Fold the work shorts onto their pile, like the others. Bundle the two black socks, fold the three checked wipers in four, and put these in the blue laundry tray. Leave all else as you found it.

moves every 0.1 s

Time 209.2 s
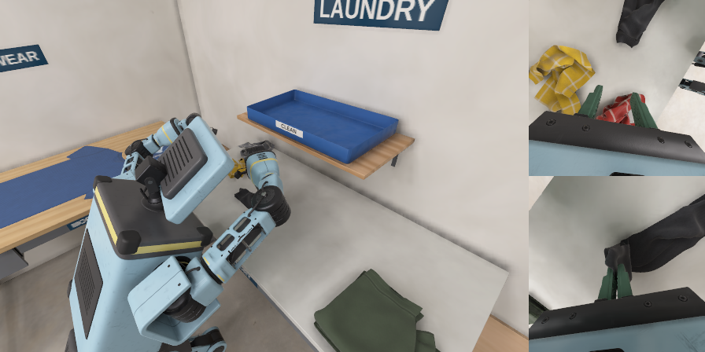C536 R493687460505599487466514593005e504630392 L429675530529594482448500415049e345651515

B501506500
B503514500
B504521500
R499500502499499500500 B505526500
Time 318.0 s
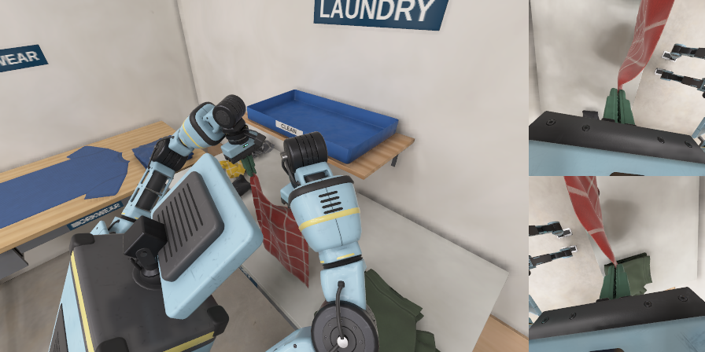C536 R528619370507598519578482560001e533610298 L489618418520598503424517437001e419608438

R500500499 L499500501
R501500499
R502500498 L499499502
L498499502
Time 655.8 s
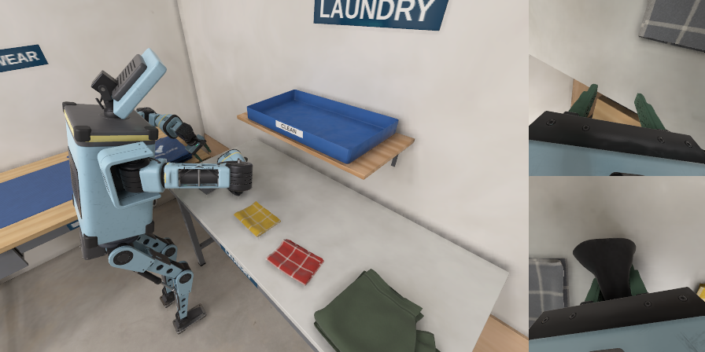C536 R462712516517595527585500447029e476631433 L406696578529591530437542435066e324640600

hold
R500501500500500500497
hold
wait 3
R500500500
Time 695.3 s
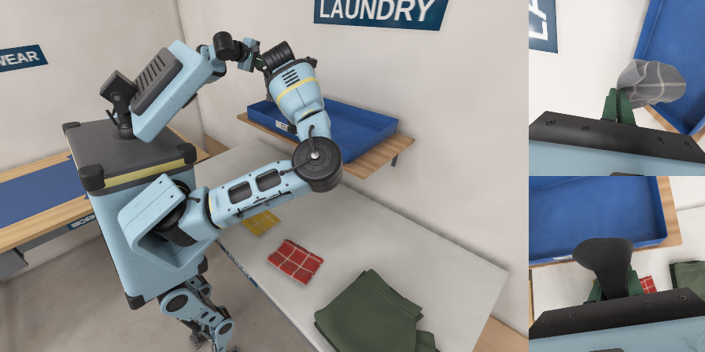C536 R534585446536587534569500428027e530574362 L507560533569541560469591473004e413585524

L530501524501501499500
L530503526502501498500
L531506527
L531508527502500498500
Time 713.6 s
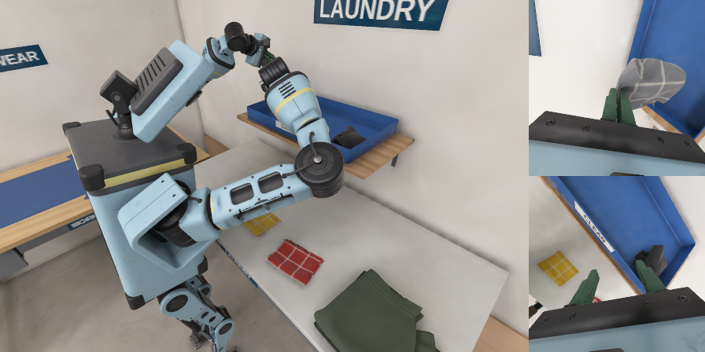C536 R530592455535581548585452520066e532578361 L511561536564553555460585465004e419582520

R496510487496488492500 L467498475499500501500e482500511
R495510487498487494500 L465500478e481499510
R494510486498486495500 L461501481498500502500
R494510485499485495500 L458500483498500502500e475495510
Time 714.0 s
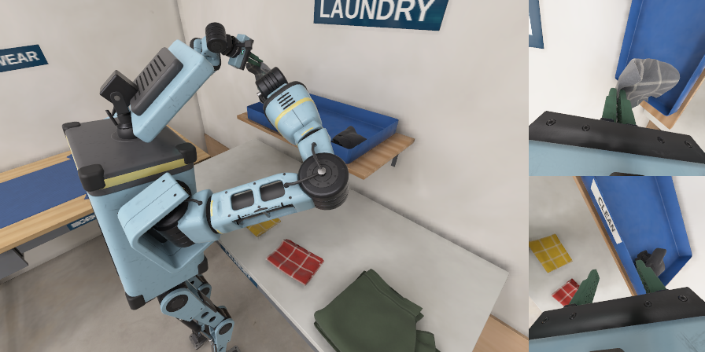C536 R527596449533579551574444538066e533580354 L495560526564554555459584465004e410582524

R494513485499485495500 L456502486498500503500e465488511
R494511486499486496500 L457502487498500503500e460482509
R496506491499492498500 L472501491e473487505
hold
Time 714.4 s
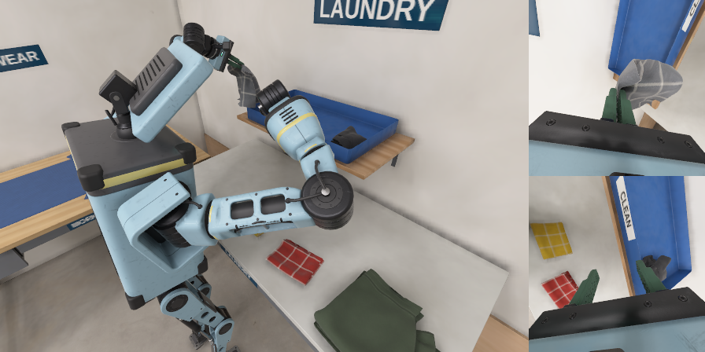C536 R525600443528578555562441552066e533585346 L478560521563556554457583463004e396577529

hold
R501499501500500500500 L501500501
hold
hold
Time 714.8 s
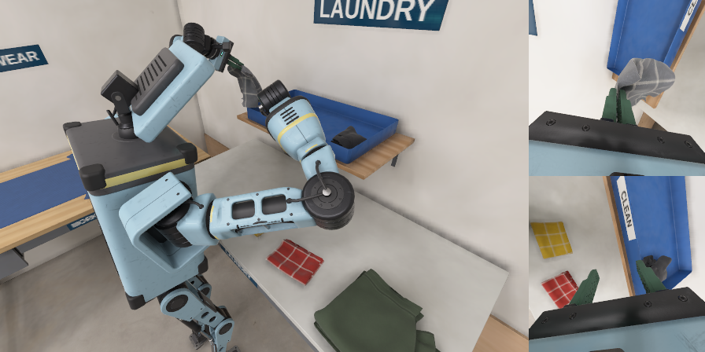C536 R525600444528579555562441552066e533585346 L478561521562557554457582463004e396577529

L499499500
R499499499 L499499500
hold
hold
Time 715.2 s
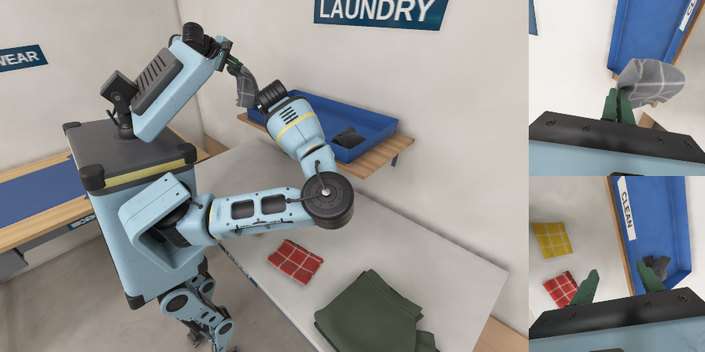C536 R525600443528579555562441552066e533585346 L478560521562557553457582463004e396576529

hold
hold
B496503500
B491509500
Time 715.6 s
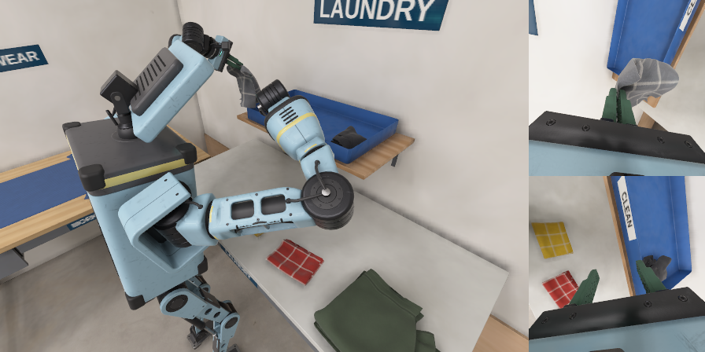C536 R524600443528579555562441552066e533585346 L478560521562557554456582463004e395576529

B484516501
B478521501
R496499501 B473526501
B469530501
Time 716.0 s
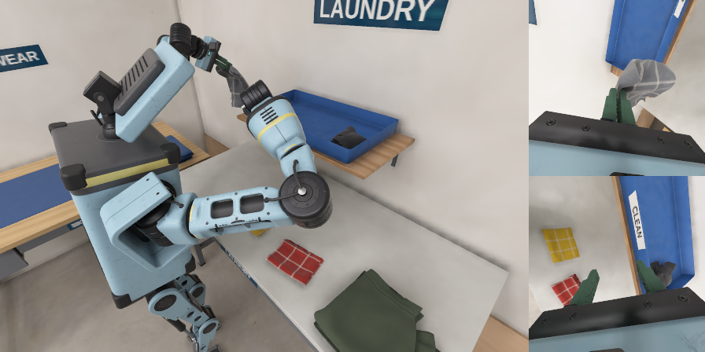C536 R514600445528579555562441552066e520585347 L467560522562557554457582463004e383576530

B466533501
B465534501
B464535501
B464534501
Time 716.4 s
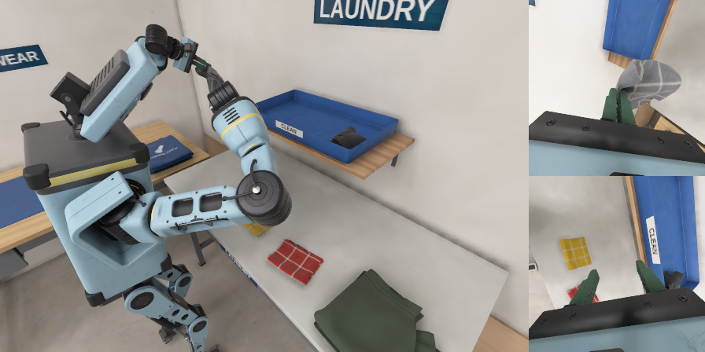C536 R493600447527579555562441552066e499585350 L446560524562557554457582462004e361576531

B466533501
B469530501
B472527501
B477522501
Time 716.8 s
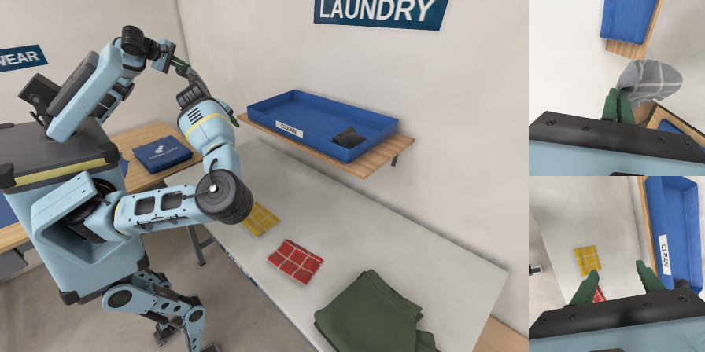C536 R470600449527578556562441552066e480585352 L422560526562557554457582462004e341576533

B482517500
B488511500
B495506500
hold
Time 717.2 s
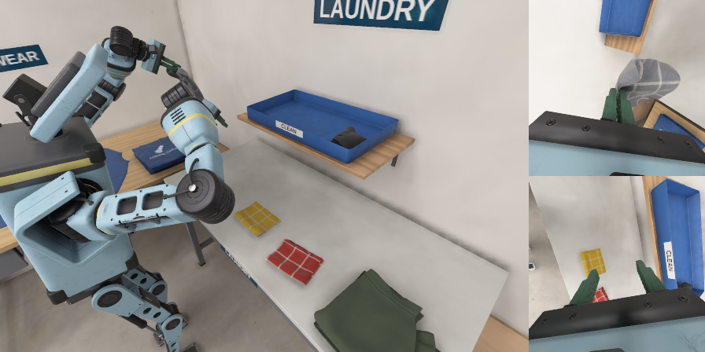C536 R462600450528578556562441552066e472585352 L414560526562557554457582462004e333576534

hold
hold
hold
hold
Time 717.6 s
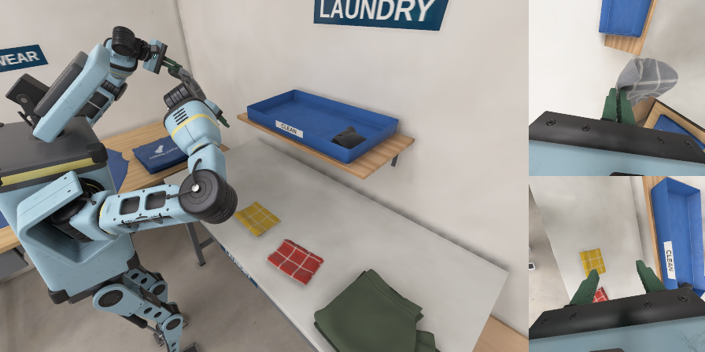C536 R463600450527579556562441552066e473585352 L415560527562557554457582462004e333576534

hold
hold
hold
R499513497 L509518496e499500500
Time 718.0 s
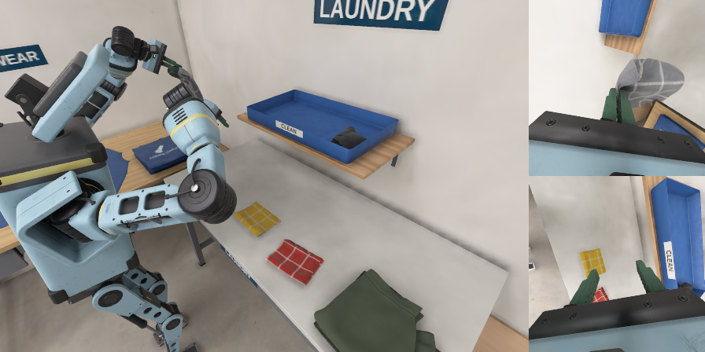C536 R463600450527579556562441552066e472585352 L415560527562557554457582462004e333576534

R497525494 L518536492499500501500e502506502
R497531493 L522543491498501502500e509513502
R498531494 L522542491498501502500
R497530494 L522540491
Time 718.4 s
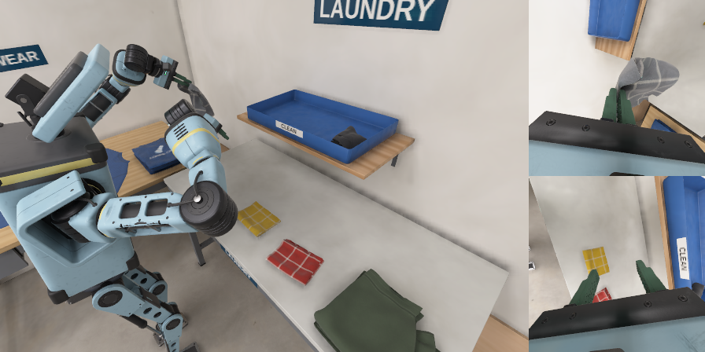C536 R461612447527578556562441552066e473591348 L424577523561559553455580461004e336581534

R496532494 L521542492498500501500
R497531493 L521541493498501502500
R497531493 L522541493499501502500
R497531493 L522541494499500501500
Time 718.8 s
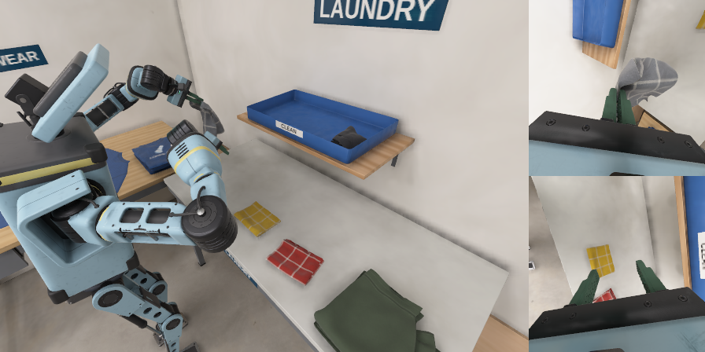C536 R460626444527578556562441553066e473598344 L433595520559562551453578460004e343590534

R497532494 L522540494498500501500
R497532494499501501500e499511493 L521539495498501501500
R496532493 L522540496499501501500
R496533493500500500500 L524540497499500501500
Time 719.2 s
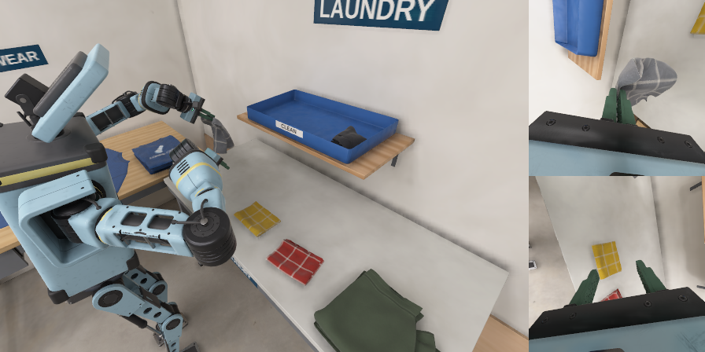C536 R458640441527579555562442552066e472603341 L443613517559564549451577458004e350598532

R497536492 L526541497
R497537492 L528541497
R496537492 L529541498500500500500
R496537492 L529541499499500501500
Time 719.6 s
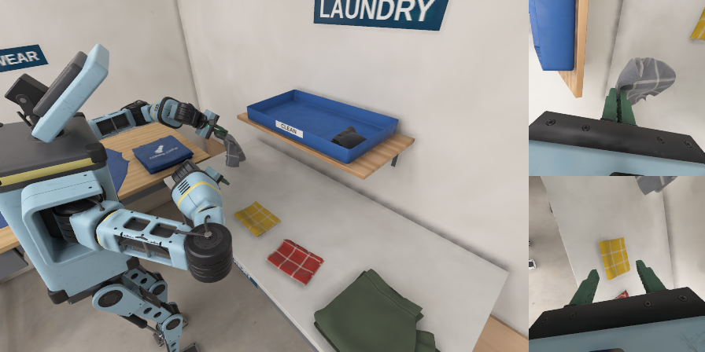C536 R456656438527579555562442553066e471611337 L455631516558565549450576458004e358608527

R496537493e497514494 L528541499
R496535493 L526539499
R496533493 L522537499
R497529494 L517533500499500500500
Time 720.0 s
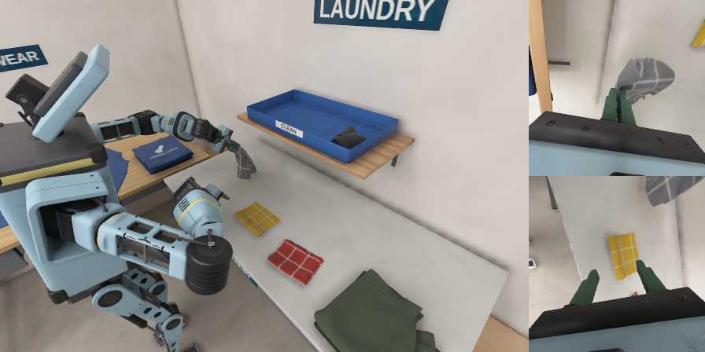C536 R454670435527579555562442553066e469618335 L466647516557566549449575457004e365616520

R497525494499501501500 L512532500
R498521495 L506529500
R498517497500500500500 L501526499500501500500
R499514497 L497522498
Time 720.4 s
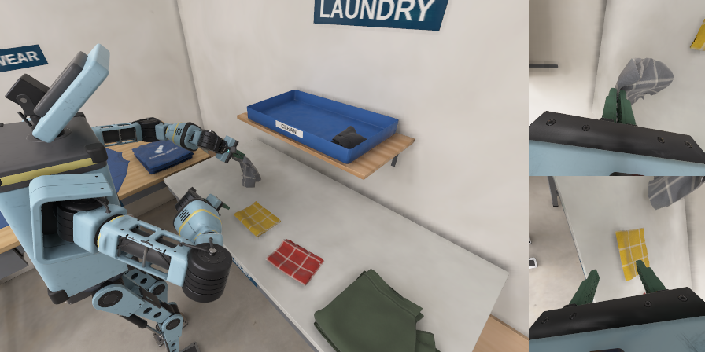C536 R453681433527579554563443553066e468623334 L470662515557567548449574457004e367623517

R499512497 L495519497
R499512498 L492515493
R498512498 L489512490e495504502
R498509498 L486511489
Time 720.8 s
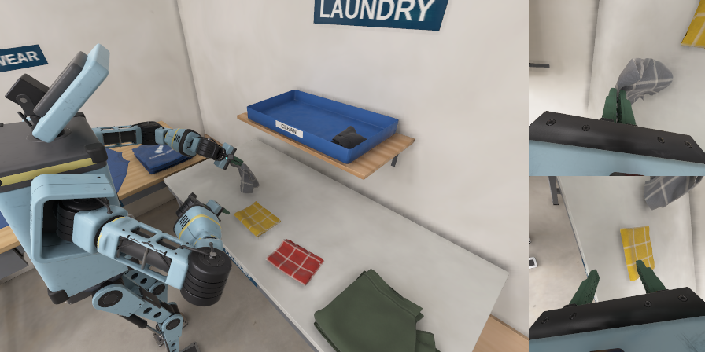C536 R452686432527579554563443553066e467625333 L467669513557567548449574457004e365627517

R499506499 L485510488
L485512488
L487511488
L486513488501500500500
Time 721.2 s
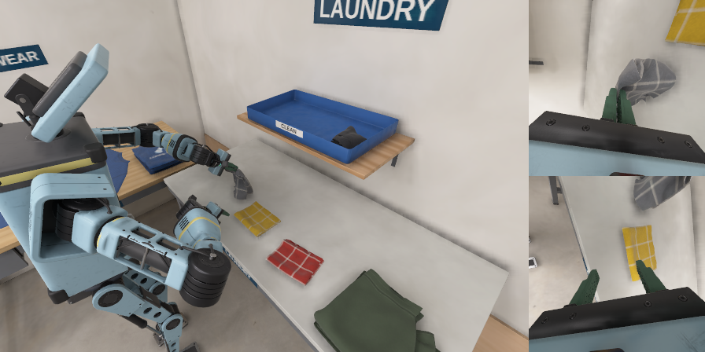C536 R452688431527579554563443553066e467626333 L461673508557567548449574457004e362630518

L486512488
L486513488
L486513488500499499500
L486515488
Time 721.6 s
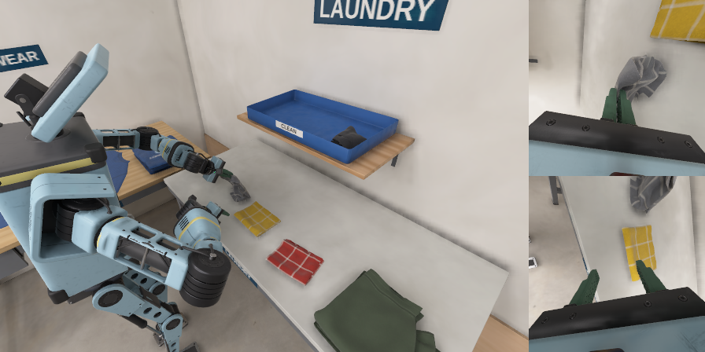C536 R452688431527579555563443553066e467626333 L454679502558566549450575457004e359634519

L486516488
L486515488501500500500
L486516488e495508499
L486516488500500499500e495508499
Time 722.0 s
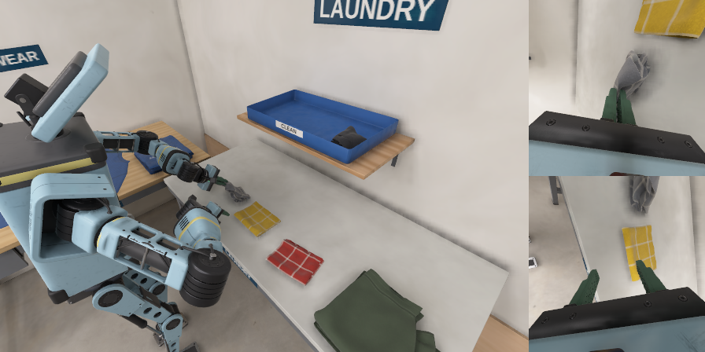C536 R452688431527579555563443553066e467626333 L448686498558565549450576458004e357639518

L486516488500500499500
L485515488
L485515488501500499500
L485515487
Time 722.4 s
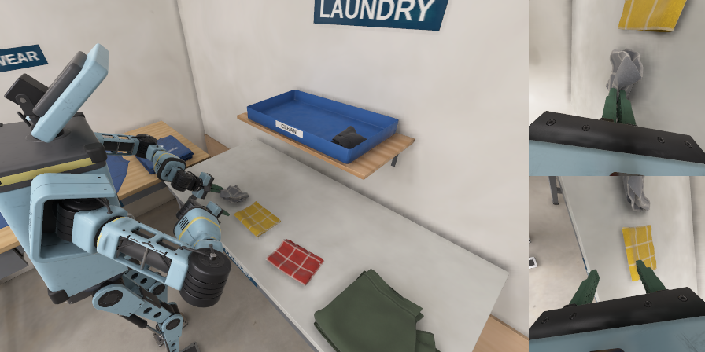C536 R452688431527579554563443553066e467626333 L442692492559564549451577458004e354644517

L485515487501500499500
L485513487502500499500
L484511487
L484508486501500499500
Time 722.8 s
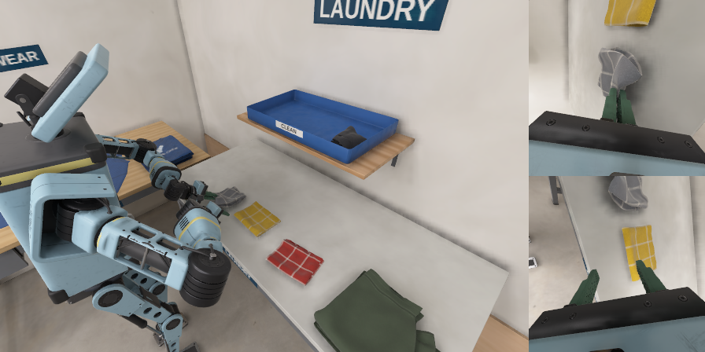C536 R452688431527579554563443553066e467626333 L434699486560562551453578460004e352649515

L484507486501500498500e497507497
L484506486
L483505486501500499500
L484505486501500499500
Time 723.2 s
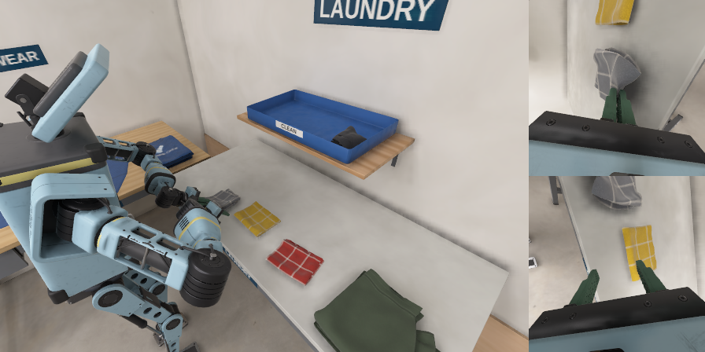C536 R452688431527579554563443553066e467626333 L428701481561560551454580461004e350652513

L485505487501500499500
L486504488
L487504489
L487504489
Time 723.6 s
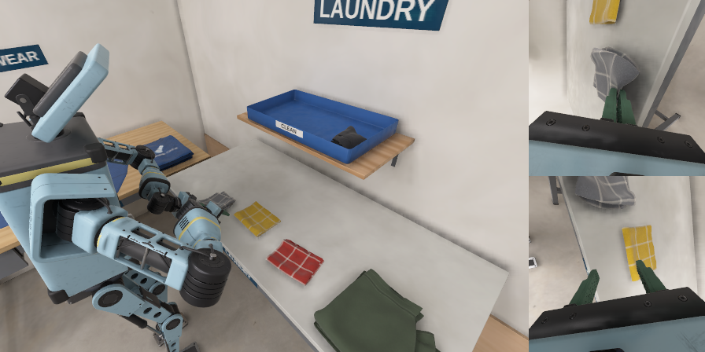C536 R452688431527579555563443553066e467626333 L420704475562559552455581462004e348656511

L488503490e500504496
L493502494
L498501498
hold
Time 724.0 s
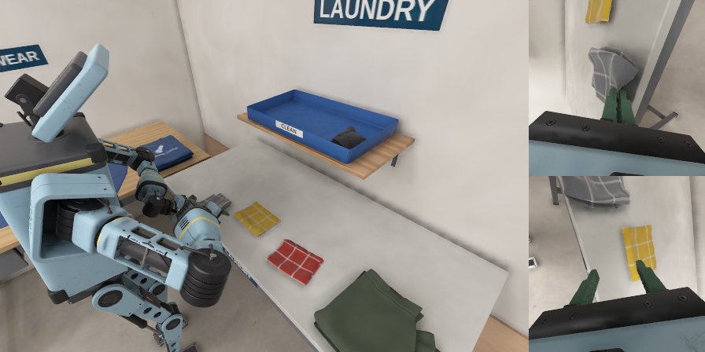C536 R452688431527579554563443553066e467626333 L417705472562559552455581462004e348657510

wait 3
R501501500 L501500500
hold
L501500500
hold
hold
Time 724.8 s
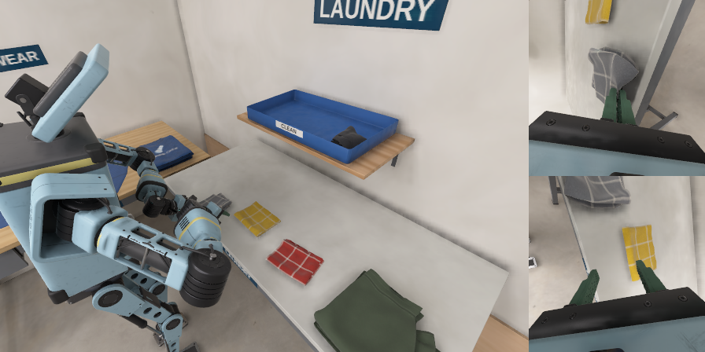C536 R452688431527579554563443553066e467626333 L417705472562559552455581462004e348657510

L496502497
L492504494
L491506493
L491506493
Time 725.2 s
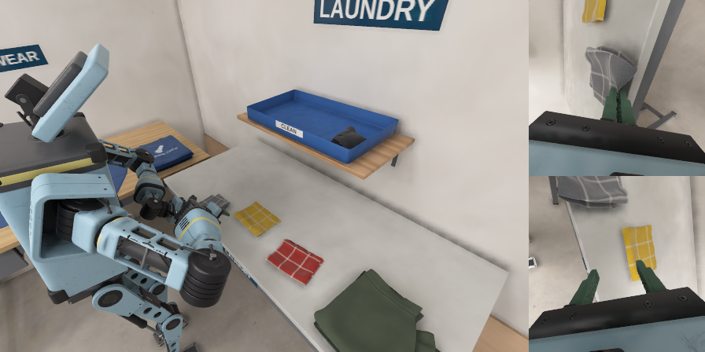C536 R452688431527579554563443553066e467626333 L414707470562559552455581462004e347659509

L492507494
L493507494
L493508494
L493508494
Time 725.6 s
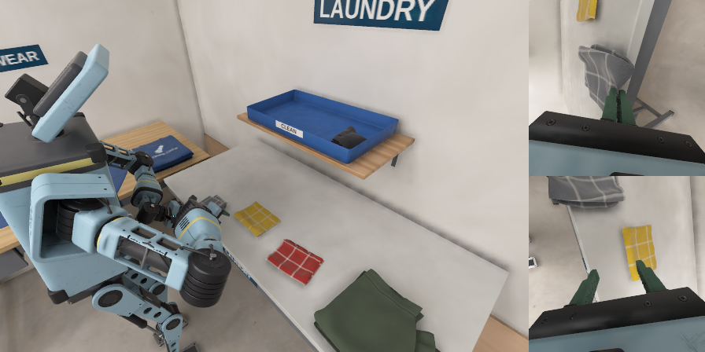C536 R452688431527579554563443553066e467626333 L411710467562559552455581462004e346661507

hold
L498502499
hold
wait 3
R500500501499500501500 L501500501501500500521
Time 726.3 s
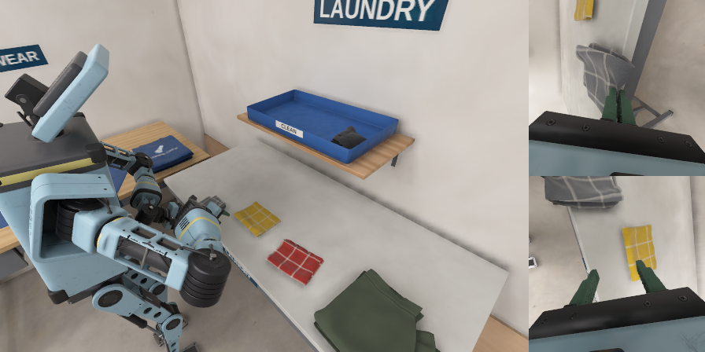C536 R452688431527579554563443553066e467626333 L410711466562559552455581462004e346662506

R499502502498500503500 L501500502501500501540
R496506504496500504500 L500501500500500501540
R491511506494500506500e505501517 L499502498499500501540
R483518506494500506500e504506521 L496503496498500501527
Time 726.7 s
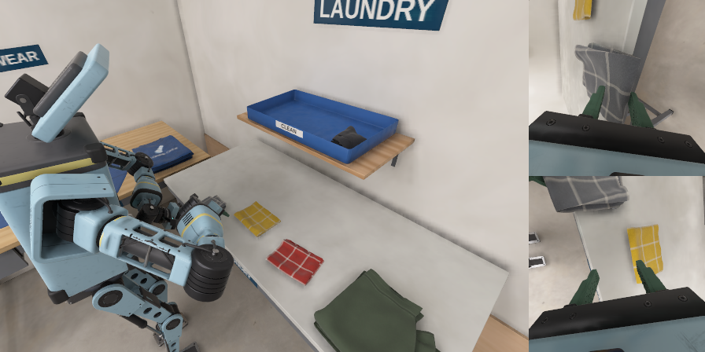C536 R450691433522584550566450556066e468626337 L410711466561559552454580462048e346662506

R476522506495500506500 L493503495498500502515
R472523505496500504500 L489502493496501503500
R470521505 L486501493494502504500e494498507
R469519507499500501500 L485500495493503504500
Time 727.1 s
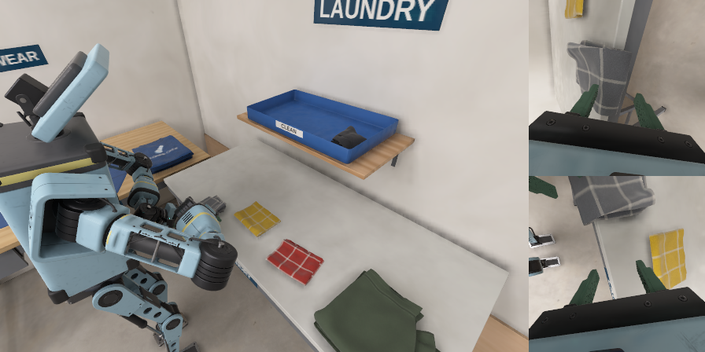C536 R440699435517588545569457558066e468634347 L407712464559564549451577459063e344662507

R470517510 L486499500492504504500
R471516514 L487498506489506503500
R472515517 L488497511487507502503
R473513521 L486494516487507502500
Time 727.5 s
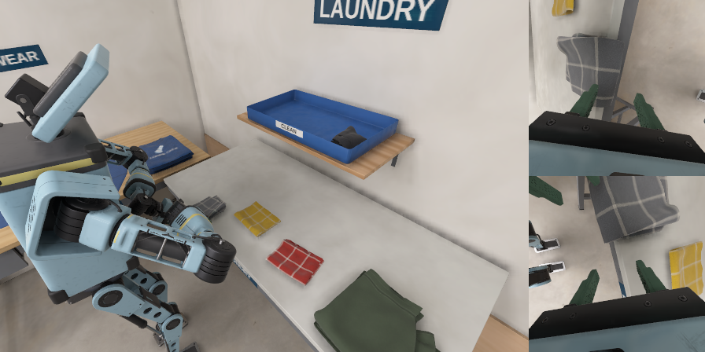C536 R428707441516588545569458558066e464644358 L400712465559573534444568453064e335657517

R475511522e489515533 L486492519488507502500
R485506514e493507521 L491495512492504501500
R496501505e498502507
R500500500
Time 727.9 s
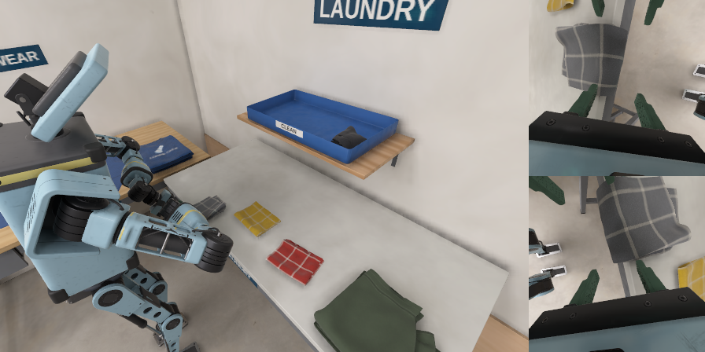C536 R419711448516588545569458558066e461648367 L396709471559578519438559448066e326650526

hold
L501499501
R500500500
R499503502 L499503502
